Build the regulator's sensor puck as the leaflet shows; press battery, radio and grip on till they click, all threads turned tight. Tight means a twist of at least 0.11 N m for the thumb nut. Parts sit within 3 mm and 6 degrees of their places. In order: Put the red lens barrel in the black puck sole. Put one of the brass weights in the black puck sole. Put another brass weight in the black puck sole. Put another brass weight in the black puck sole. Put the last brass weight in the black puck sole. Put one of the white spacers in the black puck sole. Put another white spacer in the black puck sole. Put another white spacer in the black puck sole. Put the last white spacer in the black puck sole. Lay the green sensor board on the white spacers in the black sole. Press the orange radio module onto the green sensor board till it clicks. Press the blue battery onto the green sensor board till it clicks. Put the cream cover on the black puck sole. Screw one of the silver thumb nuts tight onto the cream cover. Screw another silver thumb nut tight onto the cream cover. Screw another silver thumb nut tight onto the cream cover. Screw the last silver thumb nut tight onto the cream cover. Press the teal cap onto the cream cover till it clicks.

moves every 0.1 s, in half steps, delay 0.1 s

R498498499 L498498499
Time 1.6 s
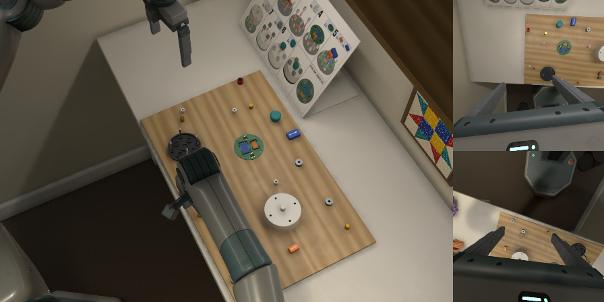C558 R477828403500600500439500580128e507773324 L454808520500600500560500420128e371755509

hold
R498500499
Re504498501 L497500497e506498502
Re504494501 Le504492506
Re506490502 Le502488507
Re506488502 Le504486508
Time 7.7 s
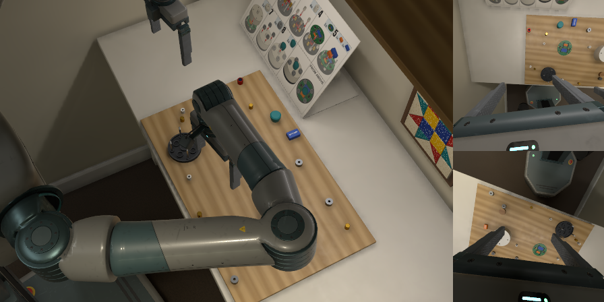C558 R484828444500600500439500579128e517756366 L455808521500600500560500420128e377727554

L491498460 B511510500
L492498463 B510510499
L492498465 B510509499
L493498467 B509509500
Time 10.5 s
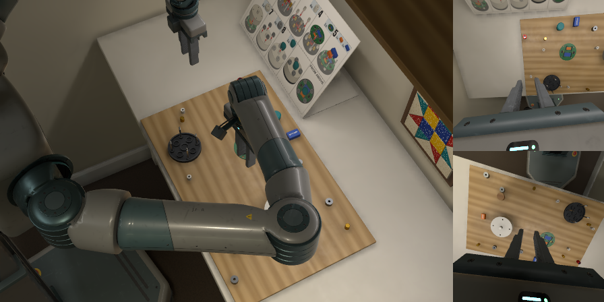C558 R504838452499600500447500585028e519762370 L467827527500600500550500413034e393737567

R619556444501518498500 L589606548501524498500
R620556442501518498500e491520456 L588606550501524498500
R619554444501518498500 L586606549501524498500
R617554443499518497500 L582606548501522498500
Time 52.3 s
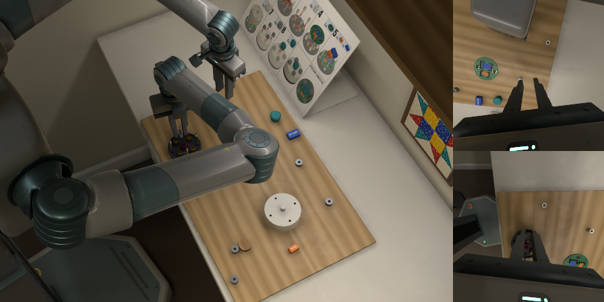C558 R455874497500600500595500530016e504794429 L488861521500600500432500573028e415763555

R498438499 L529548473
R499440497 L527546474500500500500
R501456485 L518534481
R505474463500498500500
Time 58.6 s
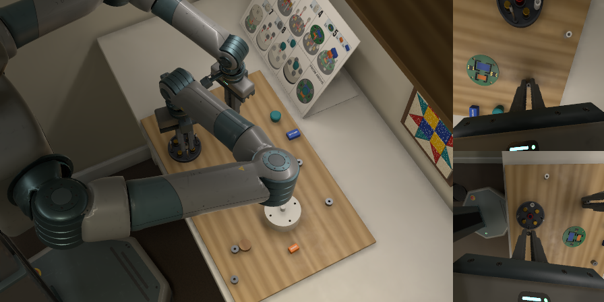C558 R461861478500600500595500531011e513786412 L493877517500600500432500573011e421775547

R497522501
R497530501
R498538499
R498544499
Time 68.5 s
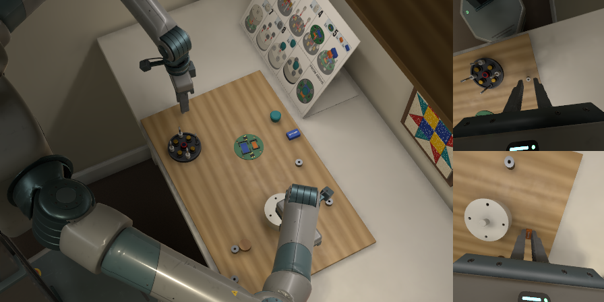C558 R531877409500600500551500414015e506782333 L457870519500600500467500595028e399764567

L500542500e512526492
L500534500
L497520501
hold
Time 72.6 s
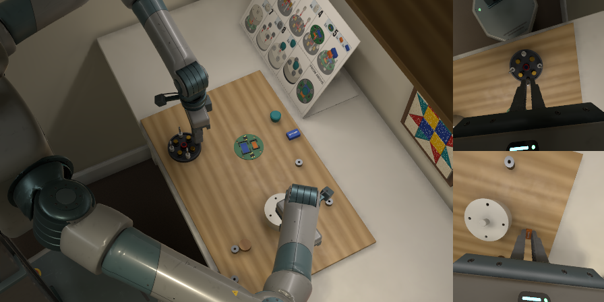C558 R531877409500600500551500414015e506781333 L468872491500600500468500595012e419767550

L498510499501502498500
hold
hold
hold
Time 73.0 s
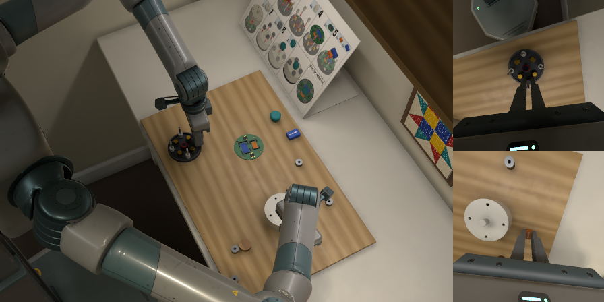C558 R531877409500600500551500414015e506781333 L468875491500600500469500595012e420769549

L497498501500500500505
hold
L497496501
L496486499
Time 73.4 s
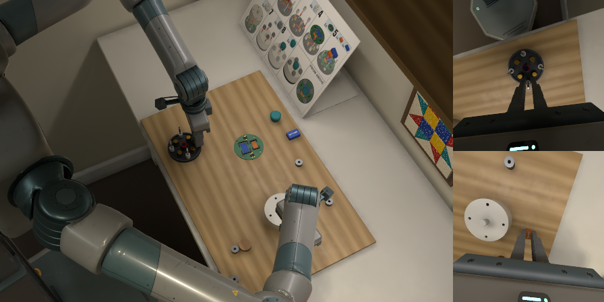C558 R531877409500600500551500414015e506781333 L468875491500600500469500595017e420769549

L496474499
L498454499
L497440501e498460506
Re502500505 L497438501e497456503
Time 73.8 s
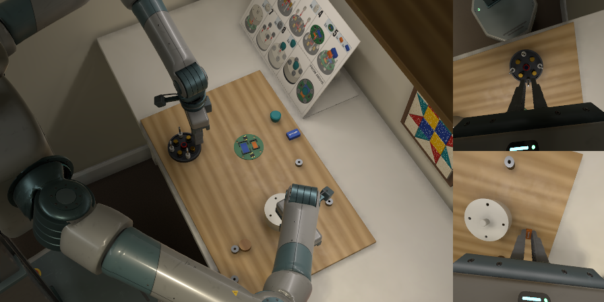C558 R531877409500600500551500414015e506781333 L468870491500600500469500595017e419767550

L497446501
L502466501500496500500
L511482500500494500540
L525494496500488500540
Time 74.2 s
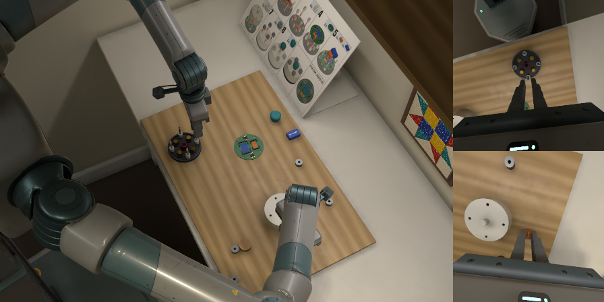C558 R531877409500600500551500414015e506781333 L468862491500600500468500595017e419760550

L540498496500482500540
L559498492500474500540
L574498491500466500540
L589498491500460500513
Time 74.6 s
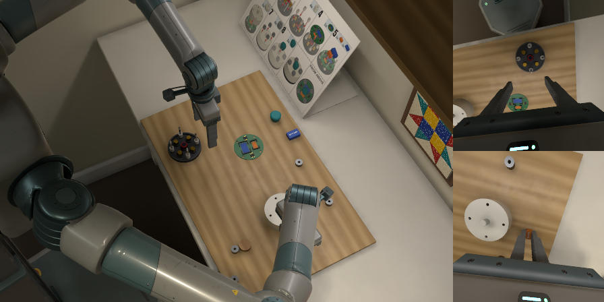C558 R531877409500600500551500414015e506781333 L476862490500600500458500591099e421761548

L598500490500456500500
L598506490501456498500e546522434
L591518491501460498500
L579530493501466498500
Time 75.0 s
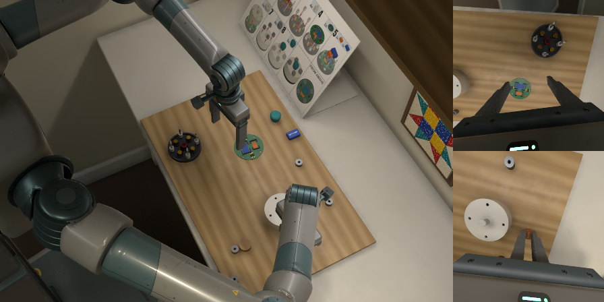C558 R531877409500600500551500414015e506781333 L492863488499600500437499578101e428765539

L562544493501472498500
L544544495501480498500
L529538498501486496500
L515522499
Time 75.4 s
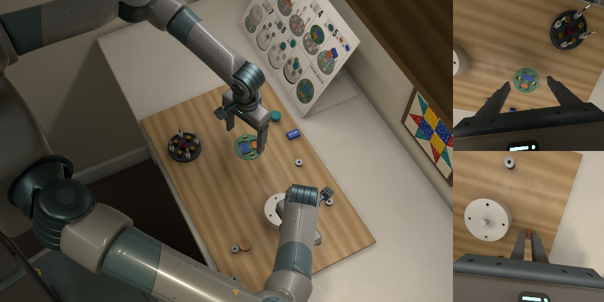C558 R531877409500600500551500414015e506781333 L502870487499600500426499567101e434771529

L504512501
hold
hold
hold
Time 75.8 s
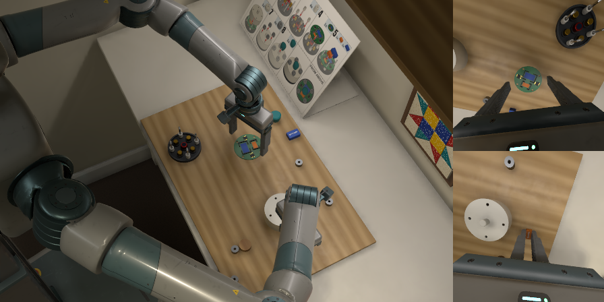C558 R531877409500600500551500414015e506781333 L504872487500600501425500566101e435774527

L500514500
L502532501
L500540500
L500534500
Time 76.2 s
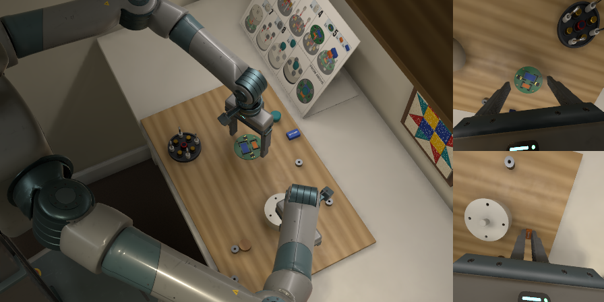C558 R531877409500600500551500414015e506781333 L504875487500600500425500566101e435775527

L498520499498500499500
hold
hold
L497498501500500500481
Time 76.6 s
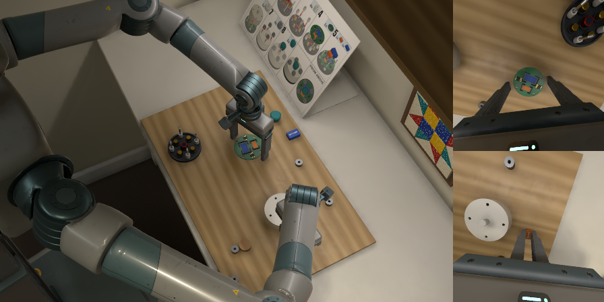C558 R531877409500600500551500414015e506781333 L504879487500600500425500566101e435779526

hold
hold
hold
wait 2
L496484500e506488496
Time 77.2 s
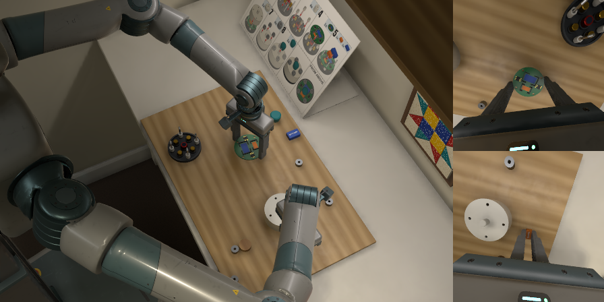C558 R531877409500600500551500414015e506781333 L505879487500600500425500566084e435779526

L496466500
L491440501500502500500
L485424501500504500500
L470422500500512500500
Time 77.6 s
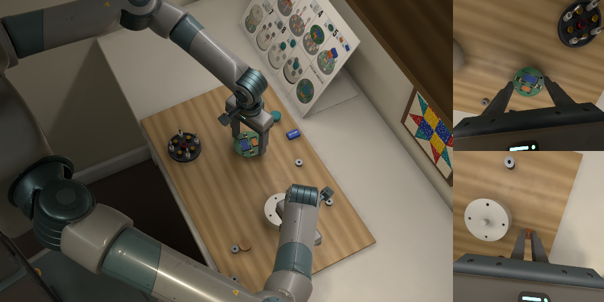C558 R531877409500600500551500414015e506781333 L504873487500600500425500566084e435775527

L455434500500518500500
L436456500500526500500e478462543
L421476500500532500500e471472549
L408490500499538502500e468474550
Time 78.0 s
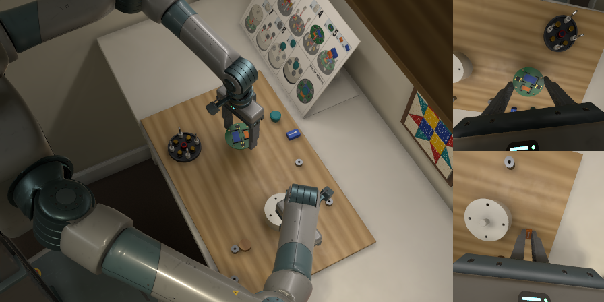C558 R531877409500600500551500414015e506781333 L497864487501600500432500574084e432767533

L399496501499542502500
L393498501499544502500
L391500500499544502500
L391500500499544502500
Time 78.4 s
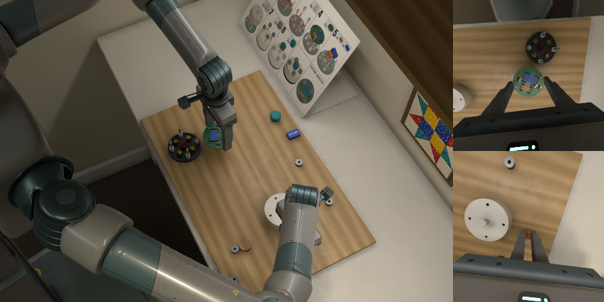C558 R531877409500600500551500414015e506781333 L481863487500600500452500588084e426763542

L391498500499544502500
L397498500500544500500e466484539
L404498500500540500500
L419498500500534500500
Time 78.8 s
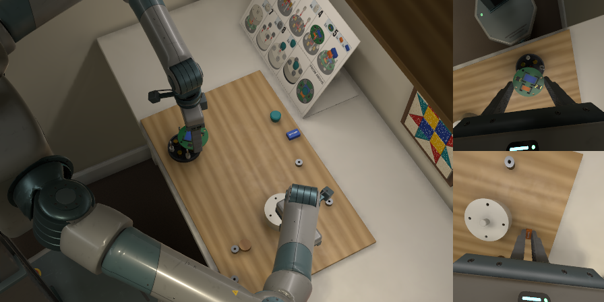C558 R531877409500600500551500414015e506781333 L464863487501600500475500597084e419761550

L432500500499528502500
L451498501499520502500
L466498500499512502500
hold
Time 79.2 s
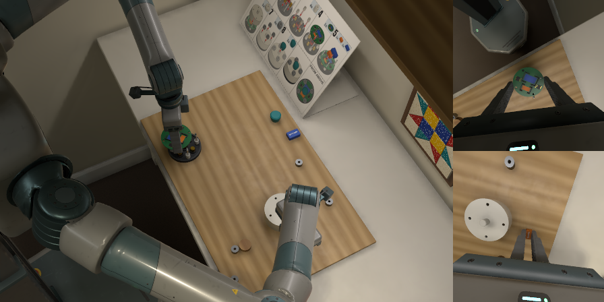C558 R531877409500600500551500414015e506781333 L454863487501600500490500600084e416759553

hold
hold
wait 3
L497498501500502500500
hold
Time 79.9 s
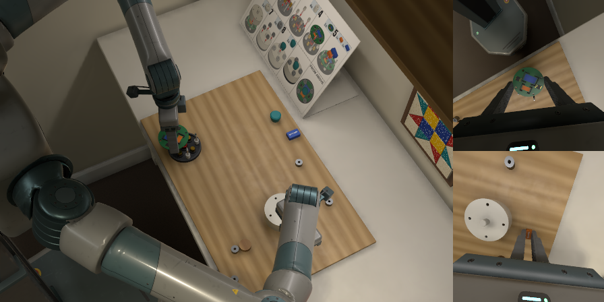C558 R531877409500600500551500414015e506781333 L452863487500600500492500600084e415759554

hold
hold
L506500500
L517500500
L527502502
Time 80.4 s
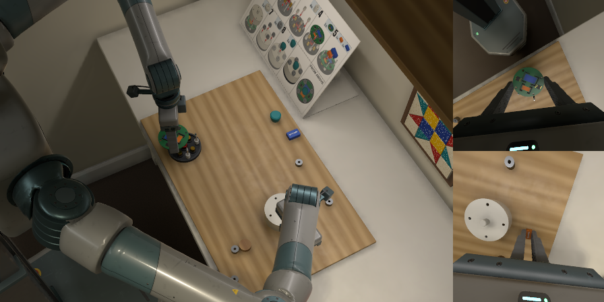C558 R531877409500600500551500414015e506781333 L452863487500600500493500600084e415759554

L529502502
L525502503
L516502502
L510506502
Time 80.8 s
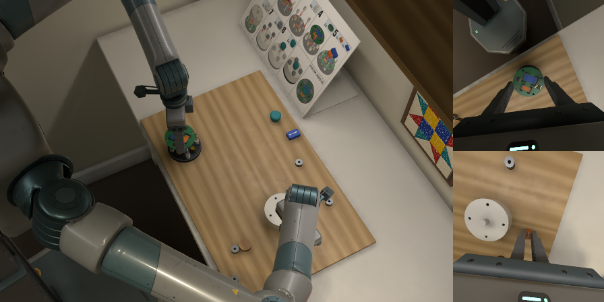C558 R531877409500600500551500414015e506781333 L457864487500600500493500600084e417760552

L502512501501500498500
L500522500
L498530499
L498534499
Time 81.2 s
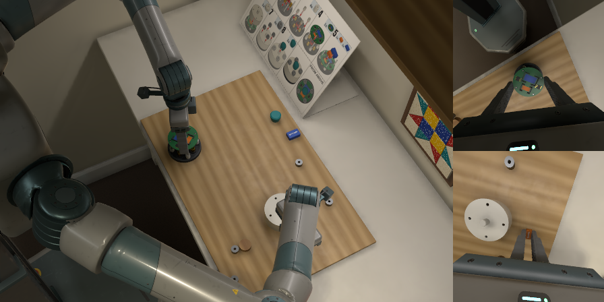C558 R531877409500600500551500414015e506781333 L459866487500600500493500600084e417761552

L497536501
L496528500
L496520500
hold
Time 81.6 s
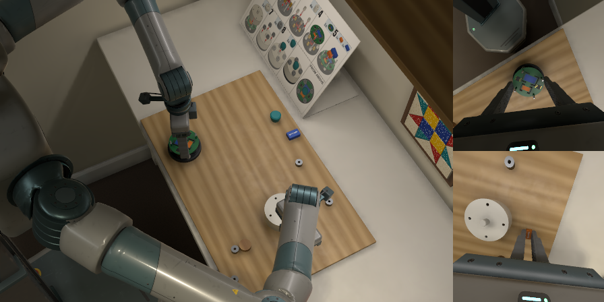C558 R531877409500600500551500414015e506781333 L459871487500600500492500600084e418766551

L497504501
hold
hold
hold
L498500499500500500509
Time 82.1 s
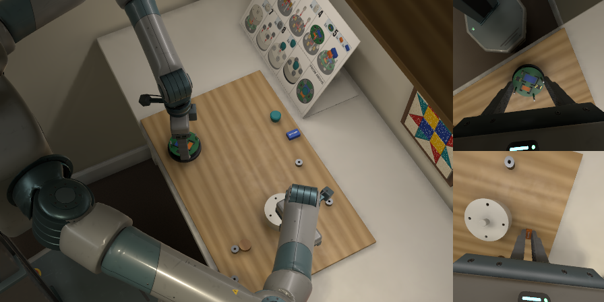C558 R531877409500600500551500414015e506781333 L459873487500600500493500600084e418767551

hold
hold
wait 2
L497498501
L497496501
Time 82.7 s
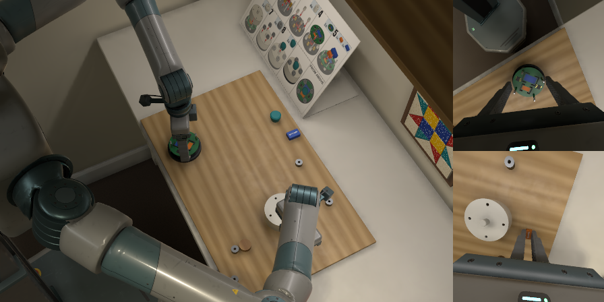C558 R531877409500600500551500414015e506781333 L459873487500600500493500600093e418767551

L497484501
R496496499 L497472501e502476501
R498484499 L497452501
R496466500 L496440499
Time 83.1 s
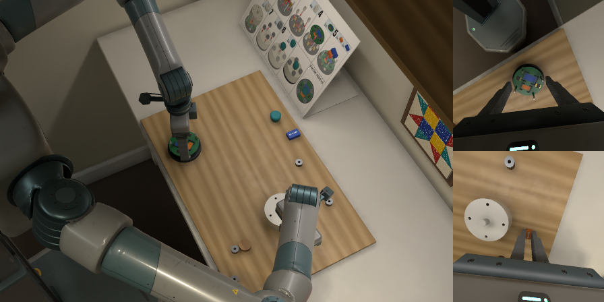C558 R531877409500600500551500414015e506781333 L459871487500600500492500600093e418766551

R493440506500498500500 L496436499
R484424513500496500500 L496446500
R473422526500494500500 L495464502499498502500
R460434543500492500500 L495480507499494504460
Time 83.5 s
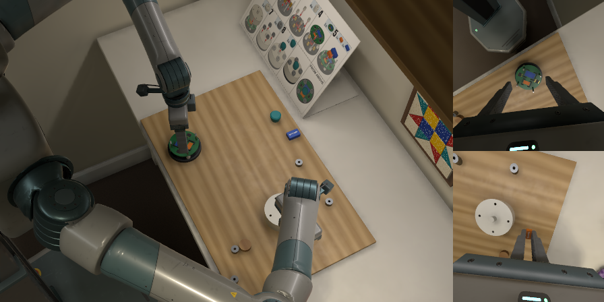C558 R530868410500600500552500414015e506779332 L458861487500600500493500600093e417758552

R445456561500488500500 L491492512499488508460
R433478575500484500500e528500557 L489498517498484512460
R420492588500480500500e531512576 L483500523498478516460
R412496597500478500500e534512585 L481498529497472520460
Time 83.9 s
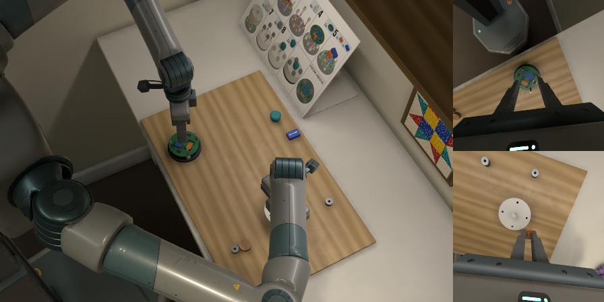C558 R521861420500600500557500418015e509777336 L457860489495600499486500599037e416757553

R406498602500478500500 L477498534495468524478
R404498603499478502500 L476496536492464527500
R404498603501478503500 L476496536489462528500
R405498605502478501500 L475496538489460528500
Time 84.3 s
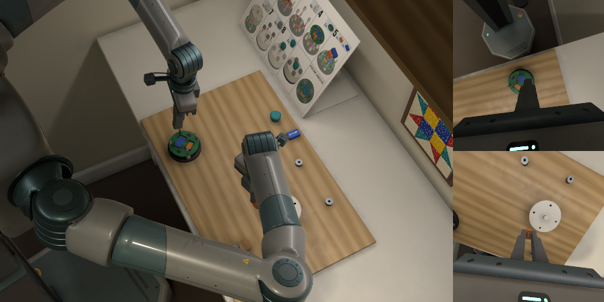C558 R507861436500600500567500426015e514780351 L454860495482598494468500595000e414759555

R405498605502478501500 L474498535488460527500
R405498605500478500500e514520633 L476496536486462527500e471524526
R404498603500478500500e508516638 L477496534484462526500
R406498604500478500500 L478494535482462525500
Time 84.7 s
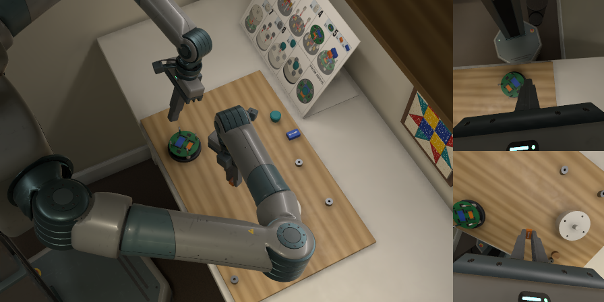C558 R491861453500600500576500435015e517784370 L451859500470594481448500585000e409763560

R406498604500478500500 L479496533482460525500
R406498604502478501500 L479494533481460523500
R410498599502480501500 L480494531479460522500
R415498590502482501500 L481494533478462519500e455534528
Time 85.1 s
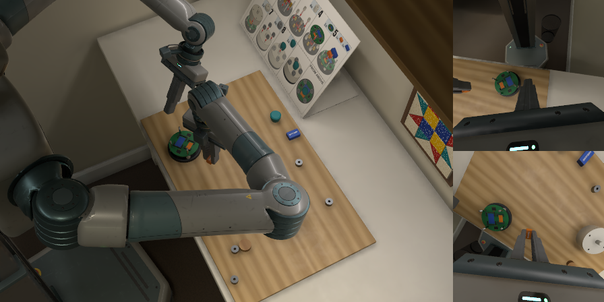C558 R476861470500600500584500445015e517787393 L448859506464586464430500571000e402768565

R429498576500484500500 L484494532478464518500
R441498561500486500500 L486494527479466516500
R458498544500490500500 L488494521482470515500
R472498528502494501500 L491494518483476511500
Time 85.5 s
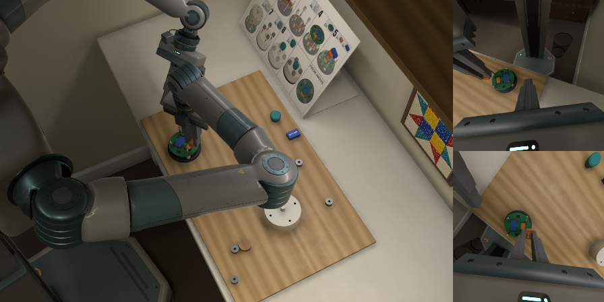C558 R465861483500600500588500453015e512789411 L445858511465577446417500555000e394773569

R484498513 L495494513489482507500
L495496507492488504500
hold
L498498499
